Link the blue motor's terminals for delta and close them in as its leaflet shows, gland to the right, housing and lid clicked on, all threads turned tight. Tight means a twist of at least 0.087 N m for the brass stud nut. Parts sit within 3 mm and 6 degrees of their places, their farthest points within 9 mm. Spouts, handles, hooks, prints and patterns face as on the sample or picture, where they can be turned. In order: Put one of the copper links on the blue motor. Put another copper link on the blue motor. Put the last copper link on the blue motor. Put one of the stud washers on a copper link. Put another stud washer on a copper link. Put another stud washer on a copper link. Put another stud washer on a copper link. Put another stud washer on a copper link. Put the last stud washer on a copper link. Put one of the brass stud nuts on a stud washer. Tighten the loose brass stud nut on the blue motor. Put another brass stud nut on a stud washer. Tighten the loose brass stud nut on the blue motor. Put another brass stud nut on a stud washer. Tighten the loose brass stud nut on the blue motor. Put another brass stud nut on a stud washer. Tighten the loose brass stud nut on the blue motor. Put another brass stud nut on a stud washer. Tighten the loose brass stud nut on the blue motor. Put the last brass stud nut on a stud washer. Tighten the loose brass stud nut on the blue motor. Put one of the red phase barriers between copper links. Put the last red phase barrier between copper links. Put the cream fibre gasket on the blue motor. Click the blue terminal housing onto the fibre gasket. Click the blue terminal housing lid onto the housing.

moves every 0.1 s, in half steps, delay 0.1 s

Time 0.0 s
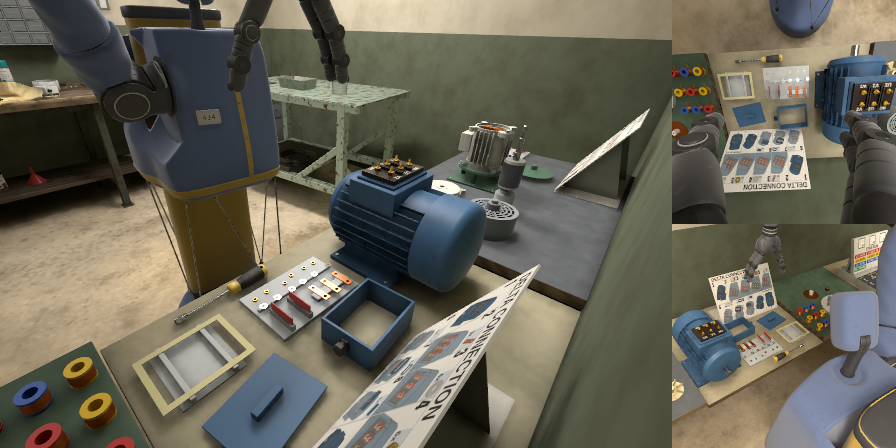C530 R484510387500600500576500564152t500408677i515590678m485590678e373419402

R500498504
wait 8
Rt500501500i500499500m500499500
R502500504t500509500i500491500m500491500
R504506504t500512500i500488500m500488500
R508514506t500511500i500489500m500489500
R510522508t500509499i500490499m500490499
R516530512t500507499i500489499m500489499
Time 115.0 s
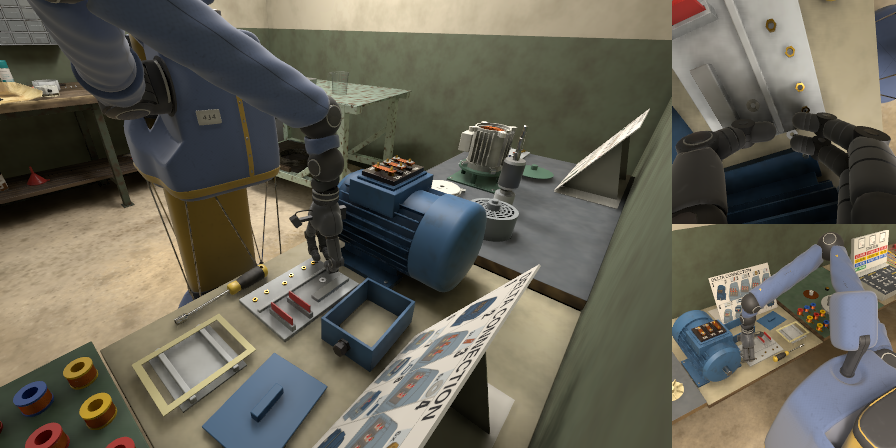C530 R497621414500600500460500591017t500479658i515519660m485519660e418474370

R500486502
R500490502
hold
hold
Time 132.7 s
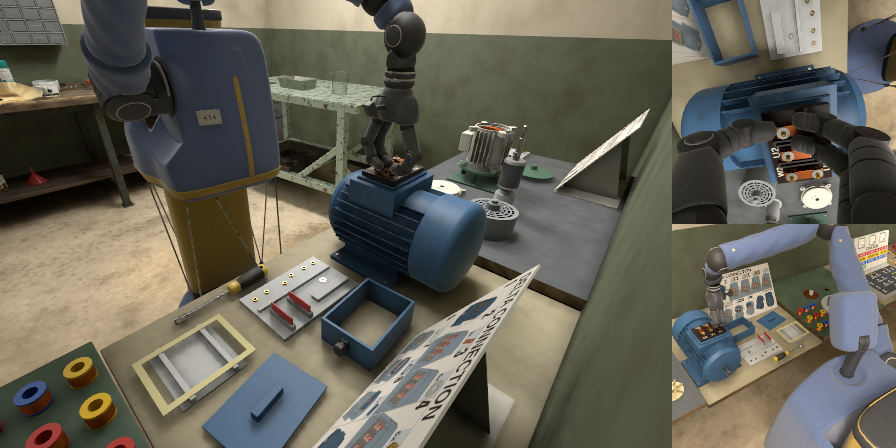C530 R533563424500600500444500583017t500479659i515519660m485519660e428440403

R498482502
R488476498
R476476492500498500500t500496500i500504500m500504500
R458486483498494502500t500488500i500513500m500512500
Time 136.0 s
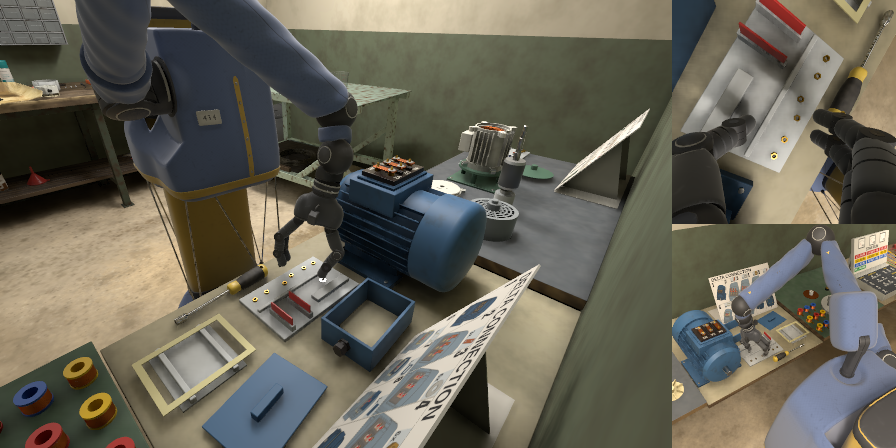C530 R485616406474595482406479527074t500451677i515547678m485548678e432465384

R500506500
R500500500
R496500498
R494500494
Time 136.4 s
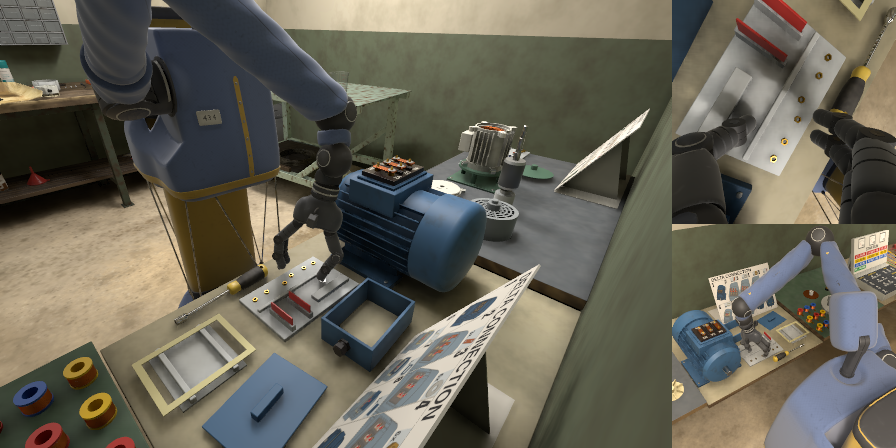C530 R484617405474595482406479527074t500451676i515547678m485548678e432466383

R492498490
R490498488
R490500484
R488500482
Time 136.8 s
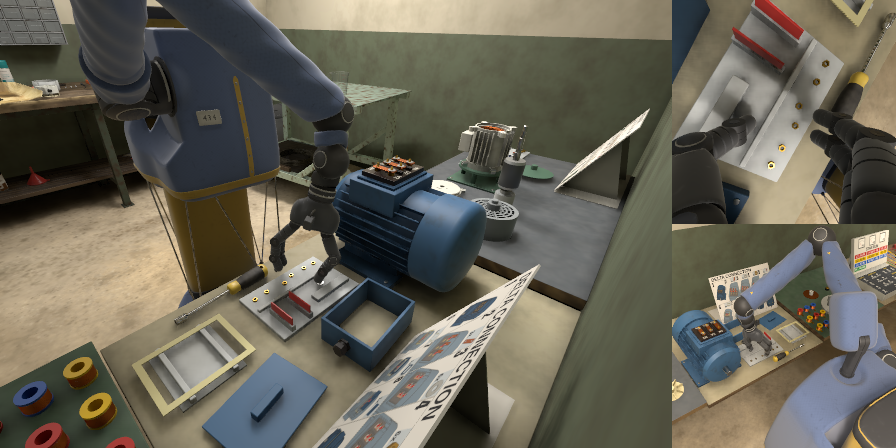C530 R483617403474595482406480527074t500451676i515547678m485548678e430465382

R486498480
R484498478
R484500478
R486500478e488500492
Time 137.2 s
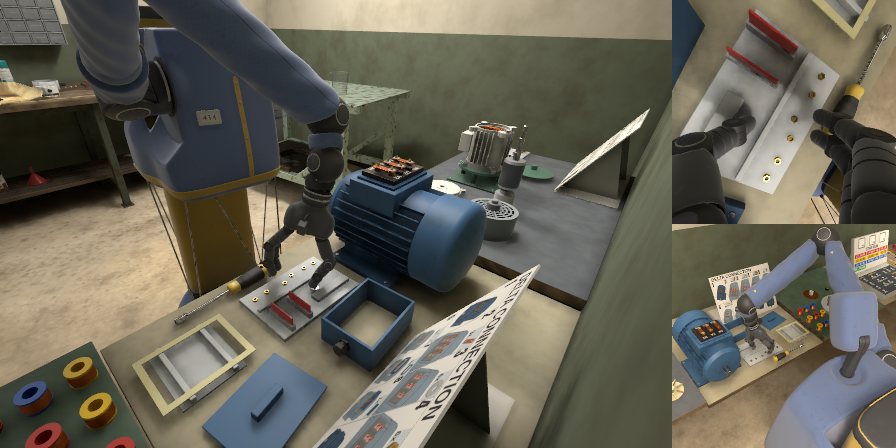C530 R480617398474595482406480527074t500451676i515547678m485548678e426465380

R486498480
R488498482e484510484
R490500484e484522476
R490500486e484526474
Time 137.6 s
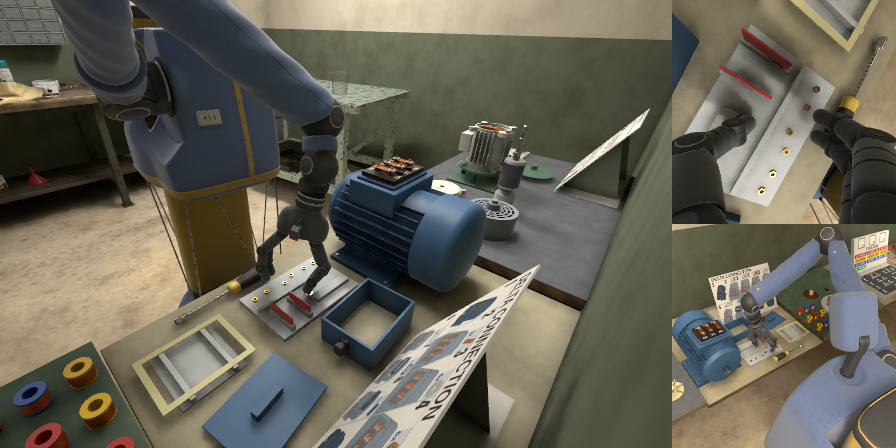C530 R477617393474595482406480527074t500451676i515547678m485548678e422465377

R492500490e486524476
R494498494e490518484
R496500496e496510492
R500500498
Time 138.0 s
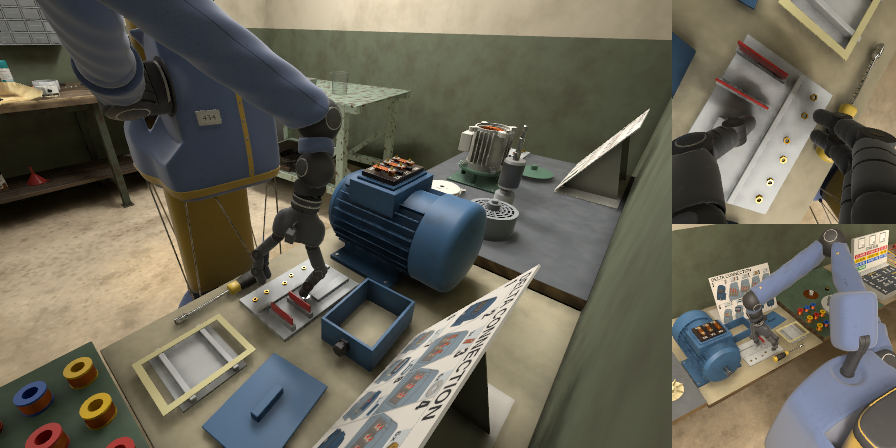C530 R475617391474595482406480527074t500451676i515547678m485548678e418469373

R502498496t500499501
R504498494
R506500492
R506500492
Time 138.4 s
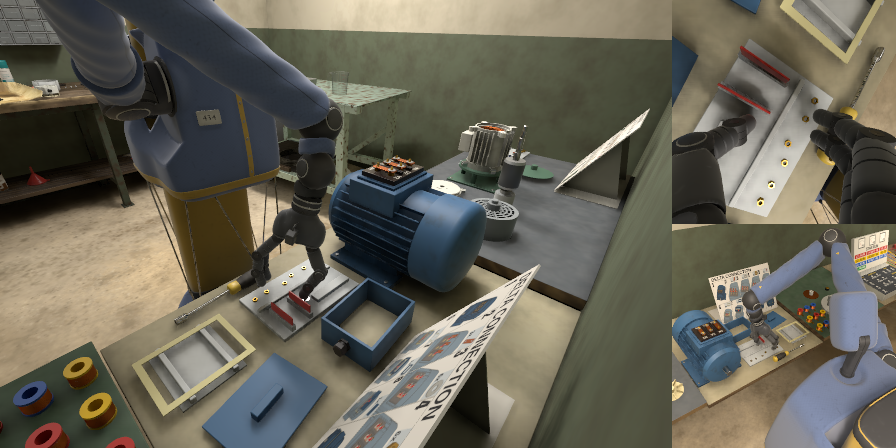C530 R476617389474595482406480527074t500451677i515547678m485548678e418469373

R506500492t500498500
R504500494
R504500496
R504500498
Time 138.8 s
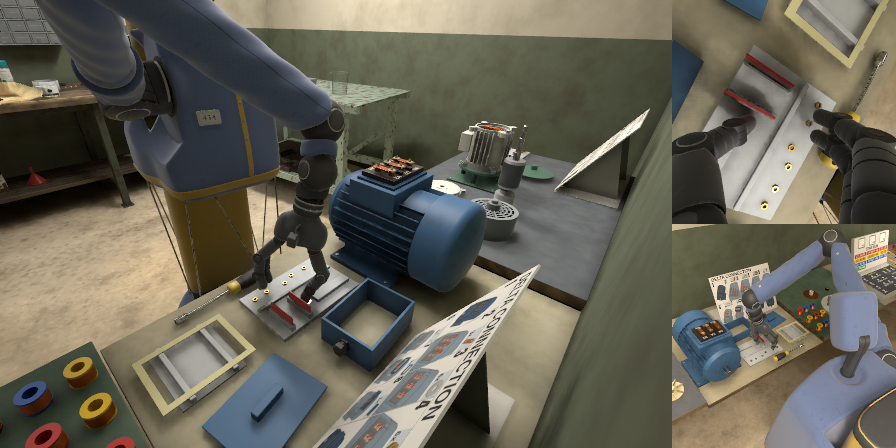C530 R477617387474595482406480527074t500451677i515547678m485548678e418469372

R506500498
R508500498t500498500
R510500496
R512500494
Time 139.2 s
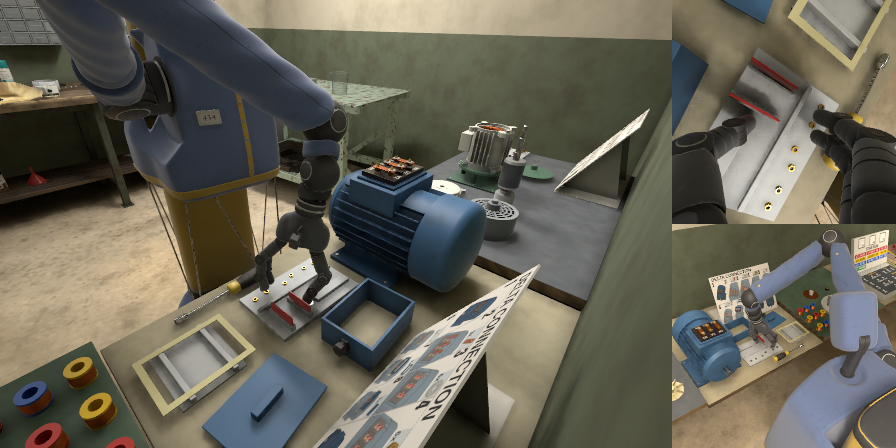C530 R478617386474595482406480527074t500451677i515547678m485548678e419470373

R514500492
R512498492
R510498494
R510500496t500498500
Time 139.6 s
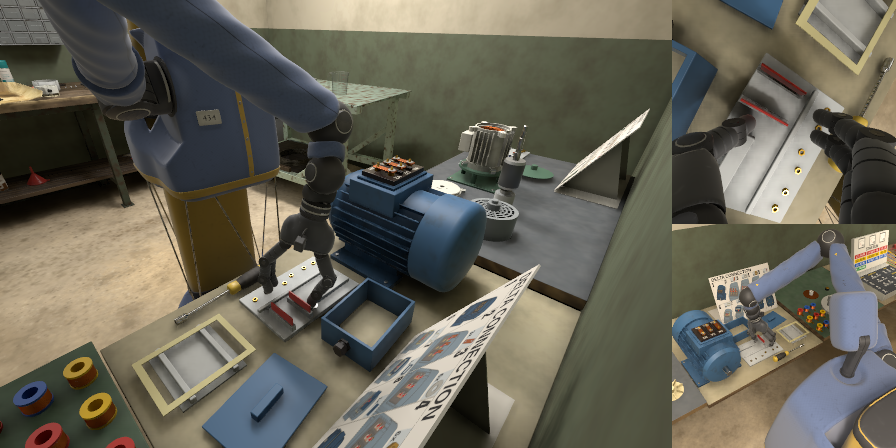C530 R481617384474595482406480527074t500451677i515547678m485548678e420470373

R508500498
R506500502
R504500504
R508498504
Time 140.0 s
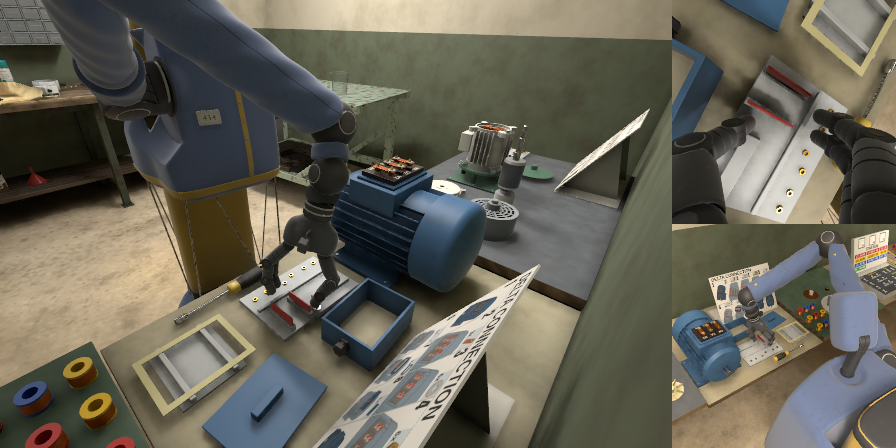C530 R482617383474595482406480527074t500451676i515547678m485548678e421471373

R510498502
R512498502
R512498504
R510498504
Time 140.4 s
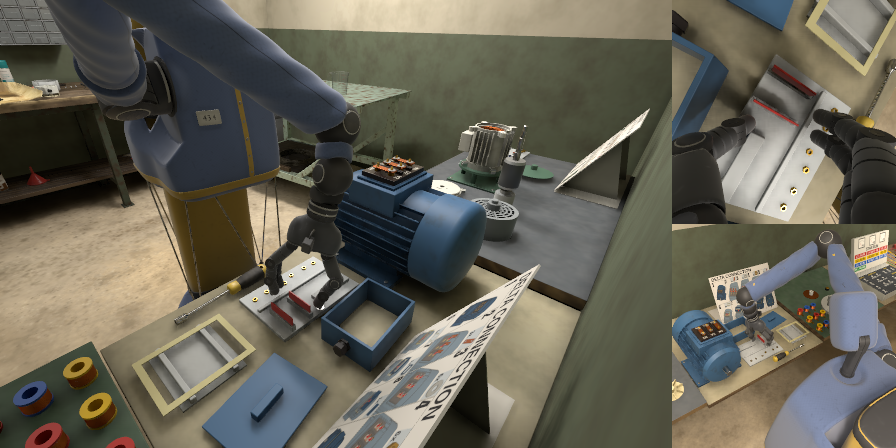C530 R484617383474595482406479527074t500451676i515547678m485548678e422471374

R508498504
hold
R504500506
R506500510
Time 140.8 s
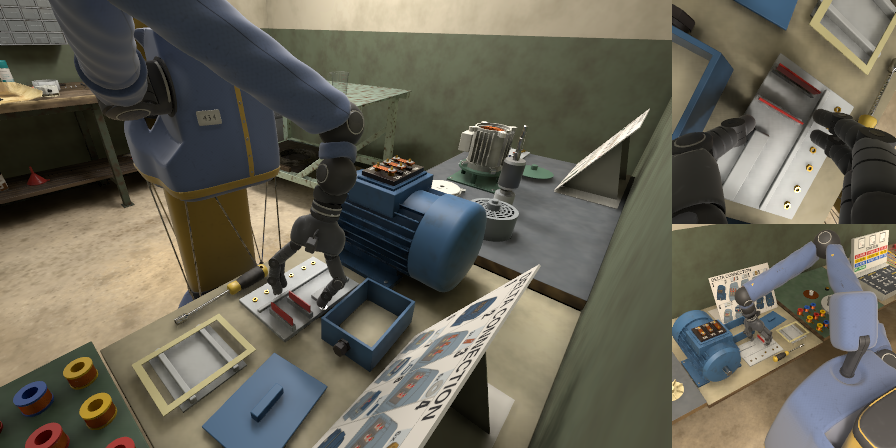C530 R486617384474595482406479527075t500450676i515547678m485548678e423471374

R508498512e512502506
R510498512e514502508
R512498514t500500501e514504506
R514500516e516506506
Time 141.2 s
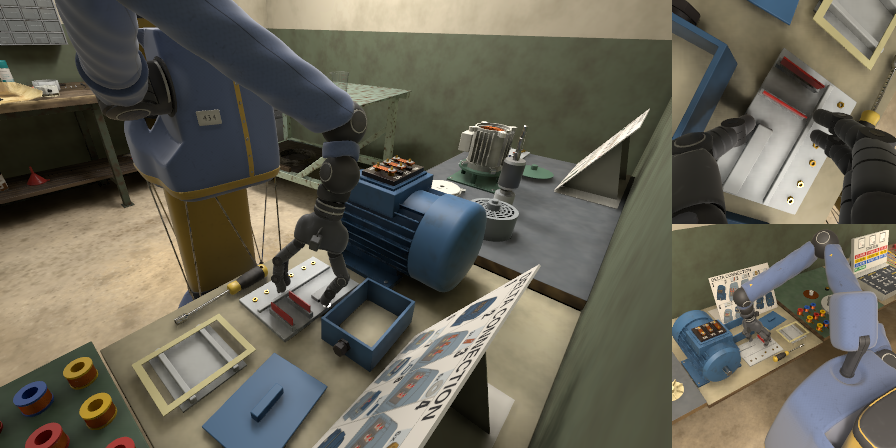C530 R488617386474595482406480527075t500450676i515547678m485548678e425471376

R516500516
R514500516t500499500
R512500516
R510500512
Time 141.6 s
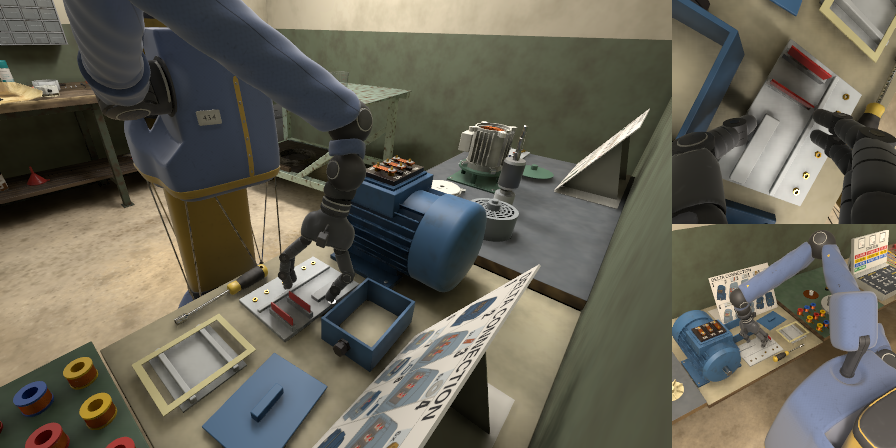C530 R491617388474595482406480527073t500452677i515547678m485548678e429471377

R510500510
R508500508t500498500
R504498508
R502498506t500497500
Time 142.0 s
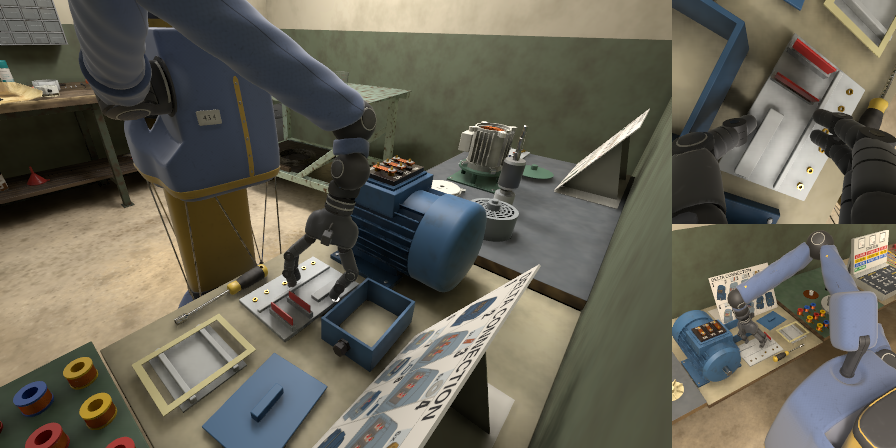C530 R493617390474595482406480527073t500452677i515547678m485548678e431472378

hold
R500494502
R500490502
R500484502t500501500
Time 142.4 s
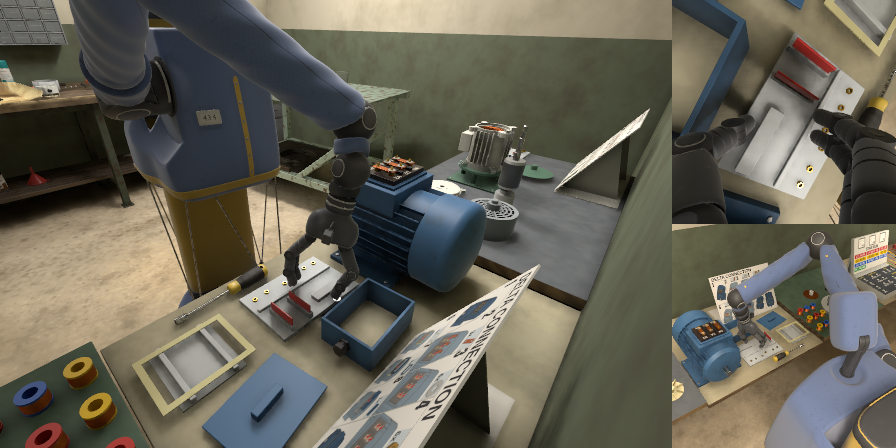C530 R493616390474595482406479527075t500450677i515547678m485548678e431472379

R500480502
hold
R500494504
hold
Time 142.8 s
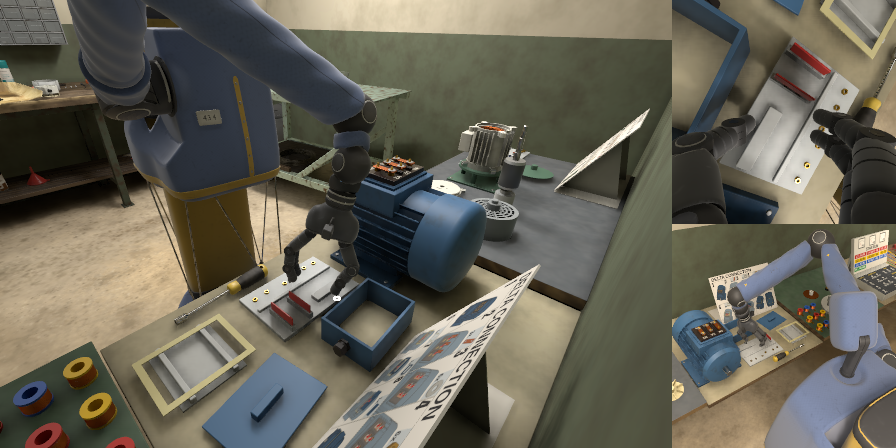C530 R493614390474595482406479527075t500451677i515547678m485548678e430470379

hold
R500492502t500504496i500495494m500496496
R500488502t500509489i500487482m500488484
R500480502t500512484i500488483m500487483
R500474502500498500500t500512486i500490489m500489487
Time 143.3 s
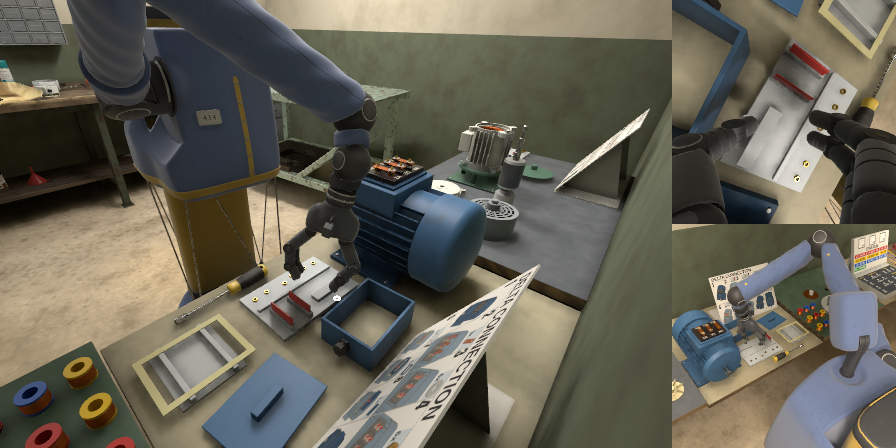C530 R493613390474595482406479527058t500457670i515537667m485539669e430469379

R502464500506486498500t500509491i500490496m500490495
R504456498514468498500i500490499m500490498
R512450496520448496500t500503499i500488500m500488500e456464497
R522450494526432494500t500504500i500495500m500495500e452464497
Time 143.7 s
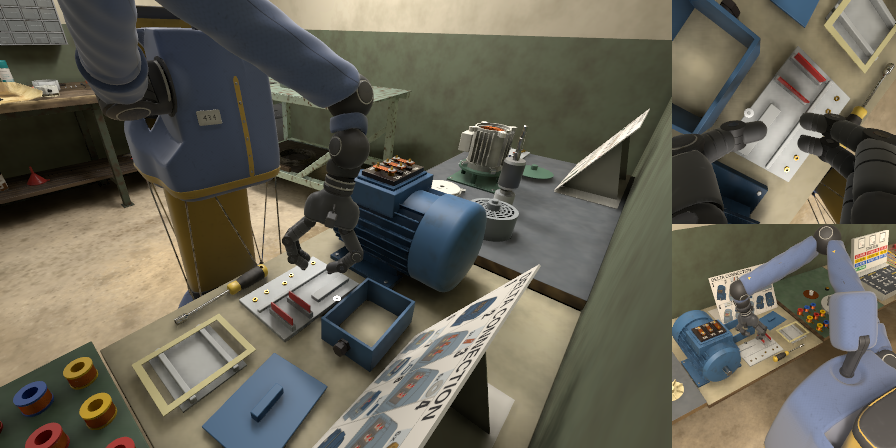C530 R494604390480597485402480503033t500469658i515524660m485525660e422462379

R534468490526424492500t500505501i500495500m500495500e458484487
R542492485524422490500t500507501m500497500e463528463
R538520487522422490500e469550452
R528542490518424488500t500504500e475548458
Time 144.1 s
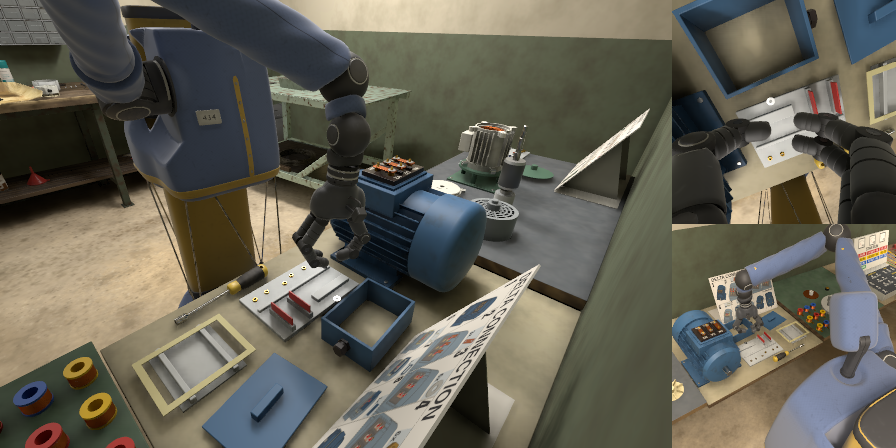C530 R501600387490599493413488453023t500474659i515520660m485520660e416461376

R520550494514438486500t500504499e484540468
R512552500510456488500t500501498i500498499m500498499e485554462
R508548500504476494500t500502500i500499500m500499500e491566460
R504544500t500501500i500499500m500499500e502558470
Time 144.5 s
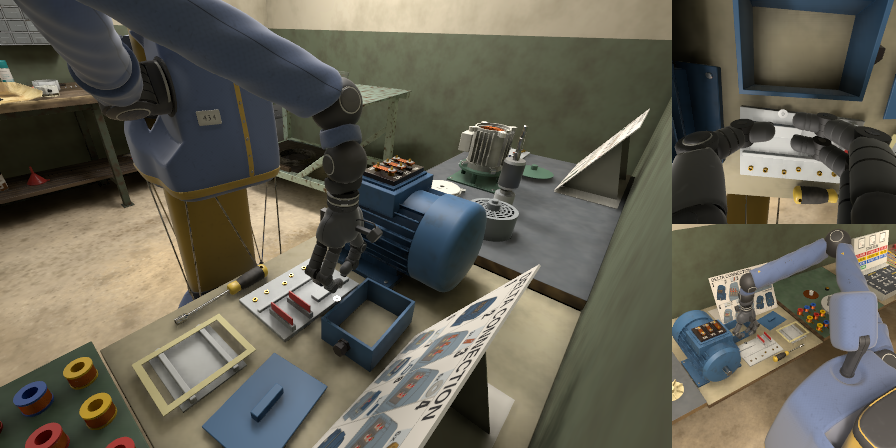C530 R505611386499600500439500421018t500478658i515519660m485519660e412470369

R502534502i500501500m500501500
R500524504t500501500
R498516504
R498508502
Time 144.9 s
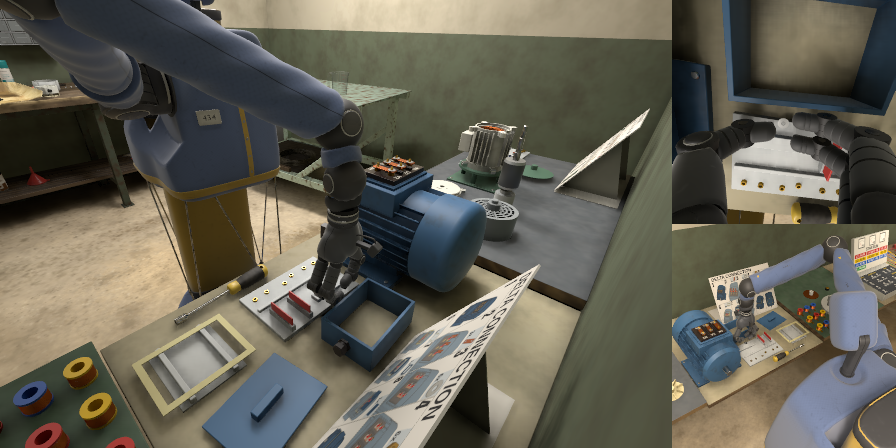C530 R506619386499600500440500420018t500479658i515519660m485519660e413479365

R500504502
hold
hold
hold
R502504500500506498500
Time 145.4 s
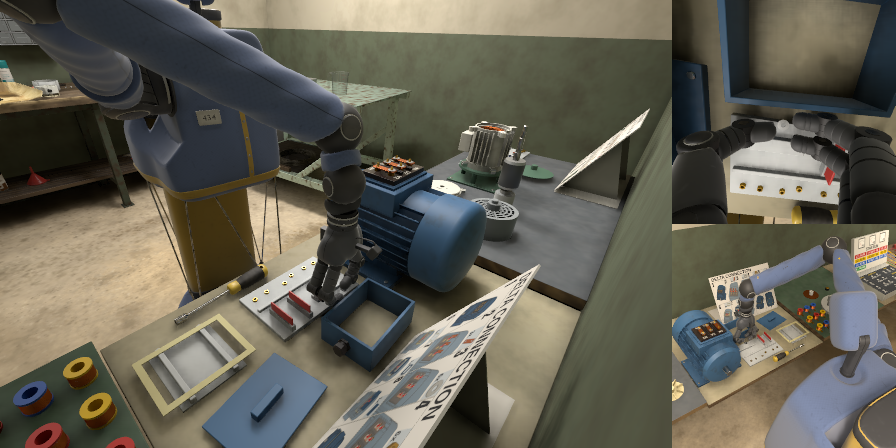C530 R506620386500600500440500420018t500479658i515519660m485519660e413480365

R504512500500510498500
R502516500
R502512502
R500508502
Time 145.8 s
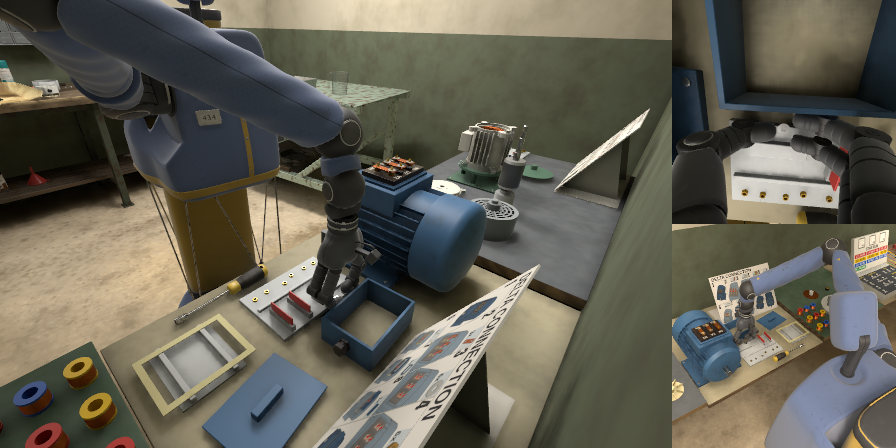C530 R506623385500600500436500423018t500479658i515519660m485519660e414483364

R500506502
R500504502
R500502502
hold
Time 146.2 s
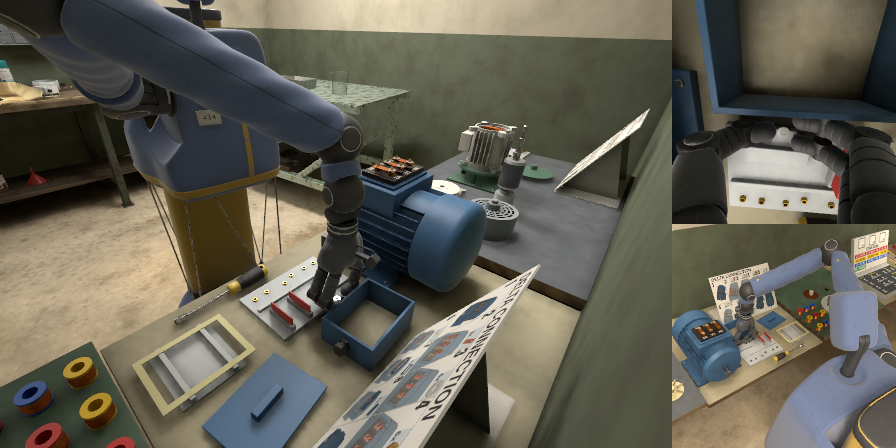C530 R506624385500600500436500423018t500479658i515519660m485519660e414484363

hold
hold
R500498502
R500500502
hold
hold
Rt500505500i500495500m500496500
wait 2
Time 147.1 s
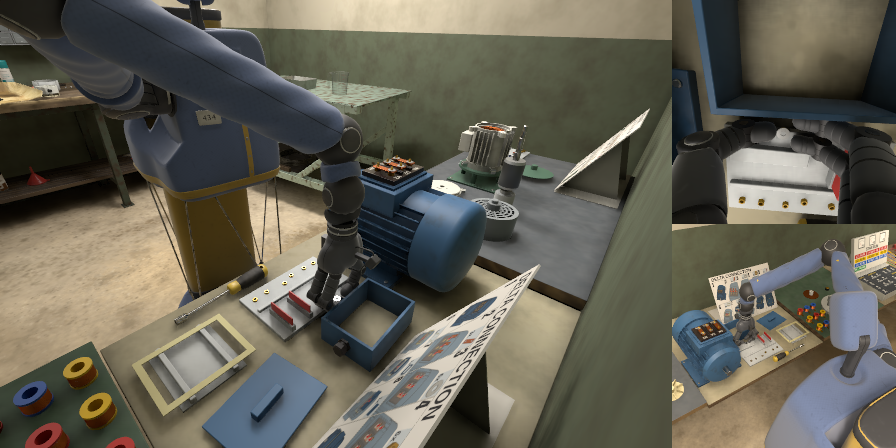C530 R506625385500600500436500423014t500482658i515517660m485518659e414484363

Rt500503500i500495500m500496500
Rt500503500i500495500m500496501
Rt500498500m500501500
Ri500495500m500501500
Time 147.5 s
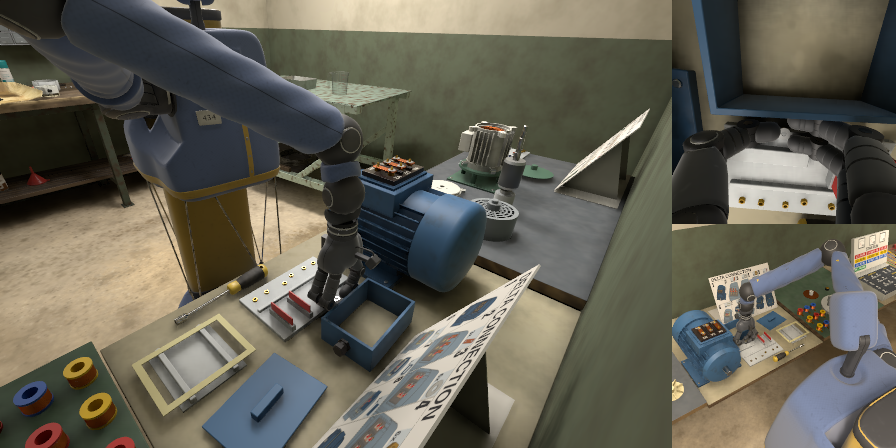C530 R506625385500600500436500423007t500484659i515512660m485515660e414484363

Rt500500499i500501500m500499500
Rt500503499i500500499m500498500
Rt500504499i500500499m500497500
hold
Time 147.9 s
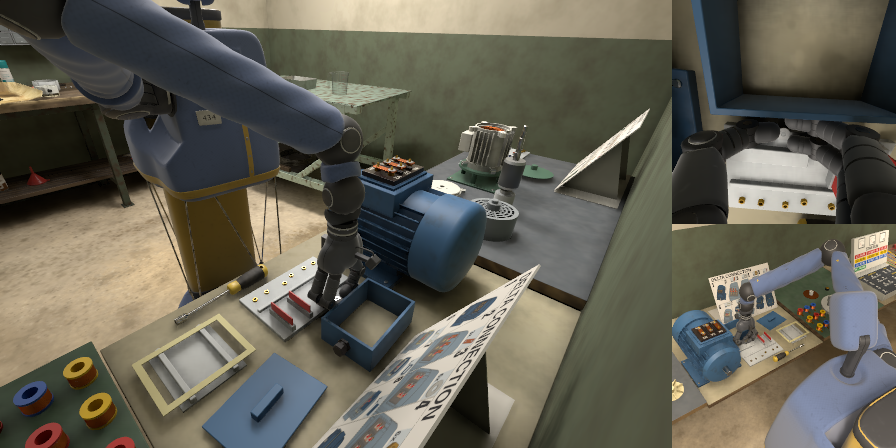C530 R506625385500600500436500423006t500484658i515510659m485515660e414484363

hold
R500492502m500497499
R500482502
R500466504
R500452504500502500500
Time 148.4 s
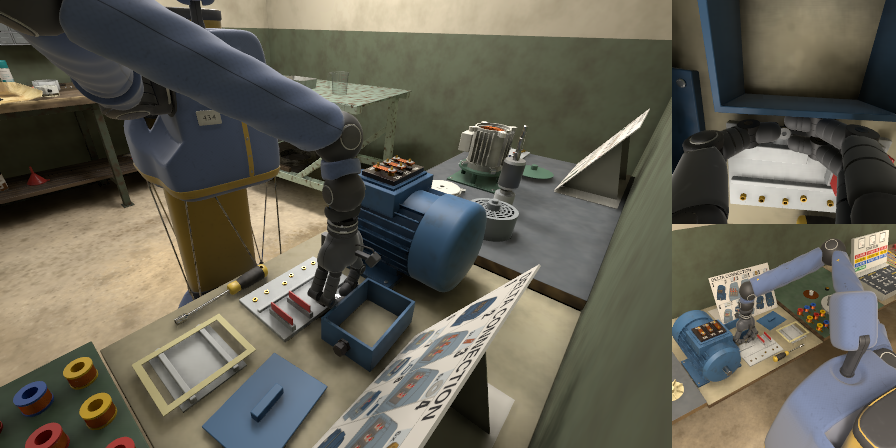C530 R506622385500600500436500423005t500485658i515510659m485516660e413482364

R502436504
R504422508500504502500
R506406514500506502500
R508398518500508500500e488444524
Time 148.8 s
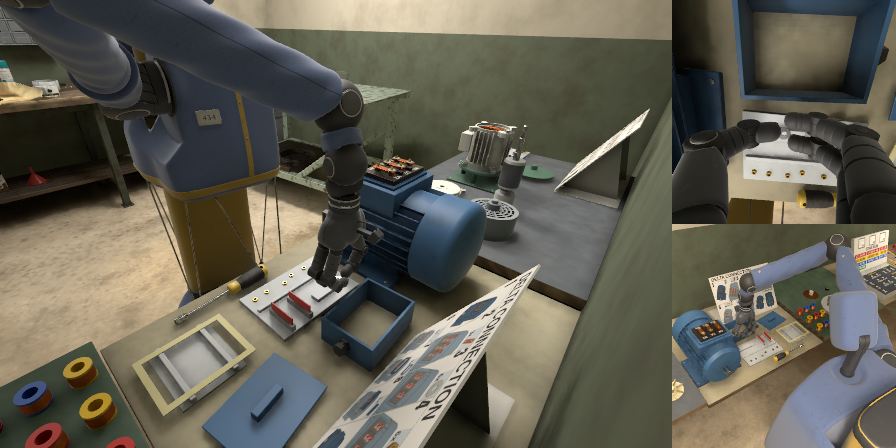C530 R507606387500600500434500425005t500485658i515510659m485516660e410473366

R512392524500508500500
R514396532500510502500
R519398540500510502500
R523402546500508502500
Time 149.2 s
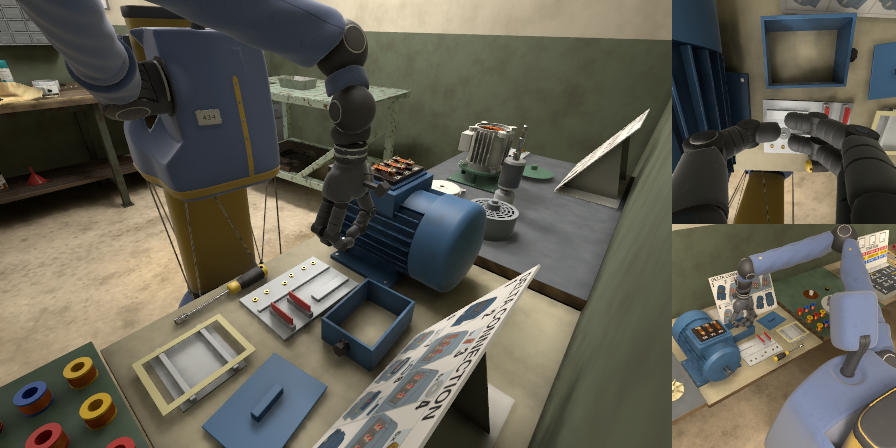C530 R510584393500600500429500430005t500485658i515510659m485516660e408461373

R527406554500508500500
R529412560500508500500e521458542
R533420568500508500500e527460546
R537426575500510502500
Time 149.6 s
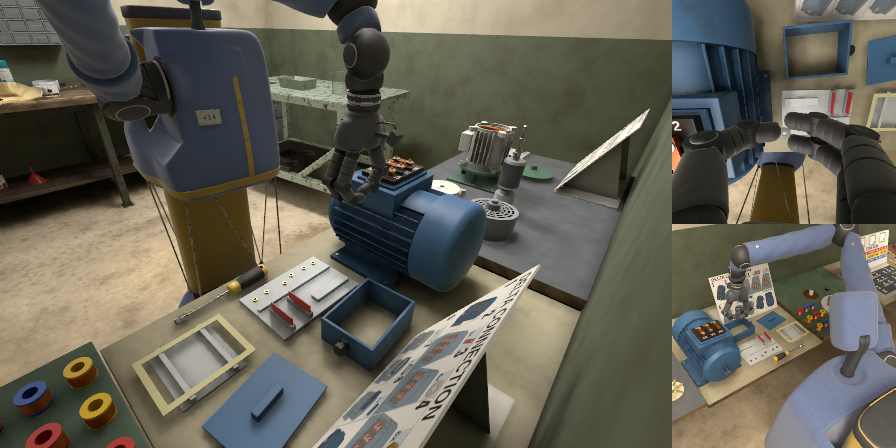C530 R515567403501600500425500434005t500485658i515510659m485516660e410453379

R539438581500510502500i500499500m500495498
R543450585500508500500
R539468581500506500500
R533486572500504500500
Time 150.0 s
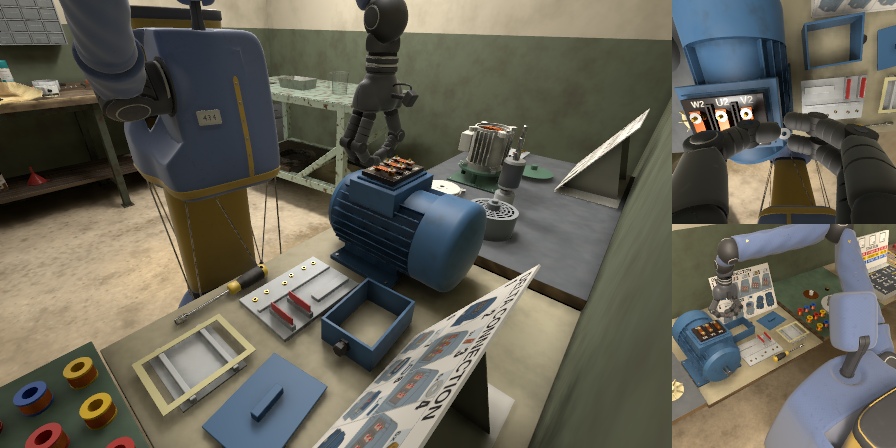C530 R524555422500600499421500439005t500485658i515509659m485515661e421446391

R525506554
R517522536
R508522520
R502516508
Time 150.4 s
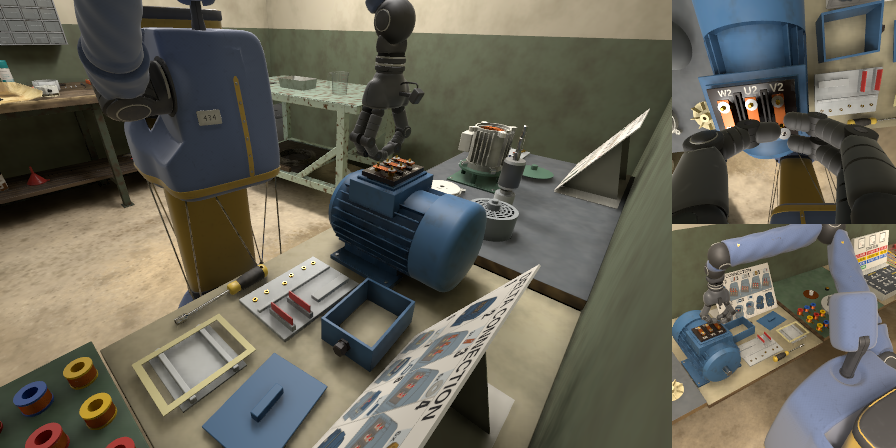C530 R528557430500600499420500440005t500485658i515509659m485515661e426447394

hold
hold
R500498504
hold
hold
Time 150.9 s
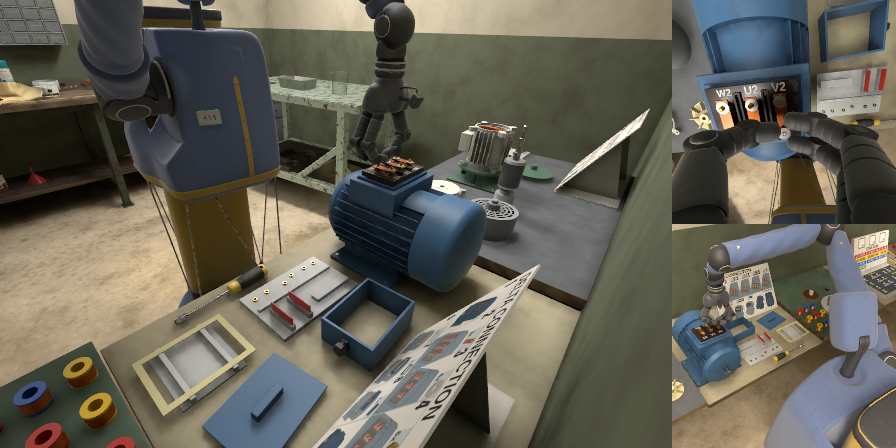C530 R528559430500600500420500440005t500485658i515509659m485515661e427449393

hold
R502502502
R502506502500502500500
hold
R500502504500500500500
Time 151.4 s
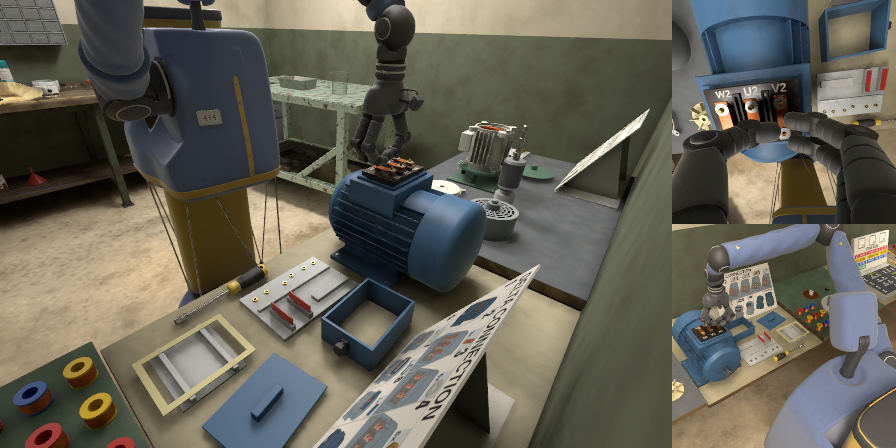C530 R529560430500600500420500440005t500485658i515509659m485515661e427449393

Re502498502
hold
hold
hold
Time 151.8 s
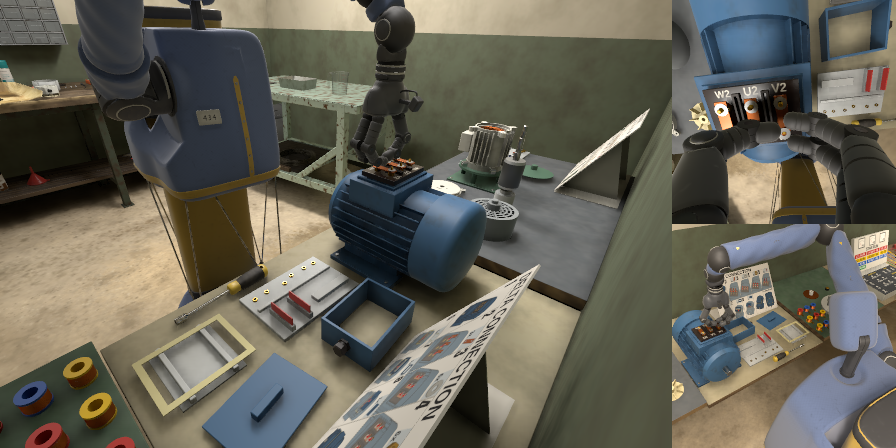C530 R529560430500600500420500440005t500485658i515509659m485515661e427449393

hold
R500502502
R500506502
R500506502
R500506504
R500506504
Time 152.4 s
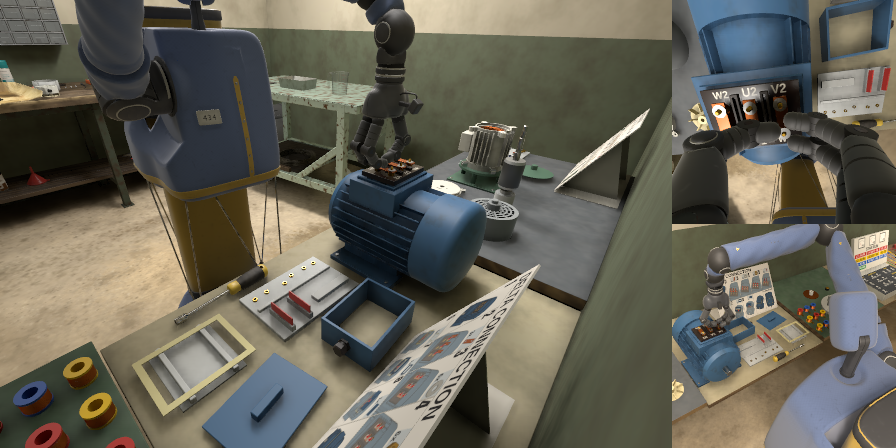C530 R529561430500600500420500440005t500485658i515509659m485515661e428449393

R500506504
hold
R500498502
hold
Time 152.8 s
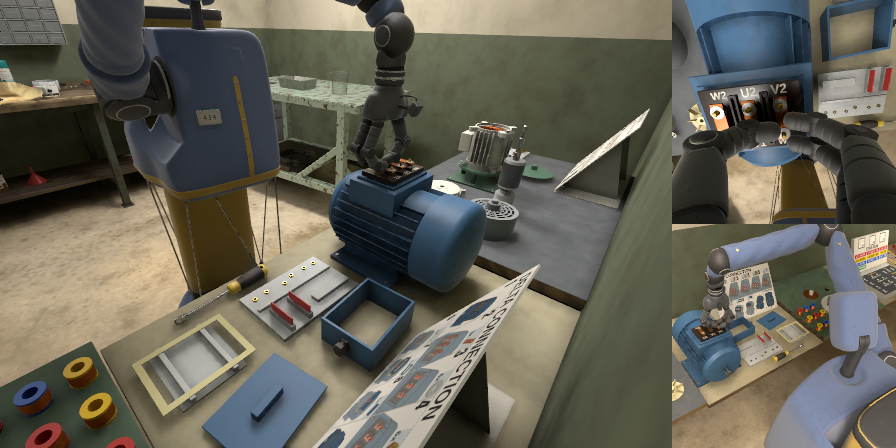C530 R529563430500600500420500440005t500485658i515509659m485515660e428450393

R500498504
hold
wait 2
Rt500502500m500497498
Rt500501500m500499500
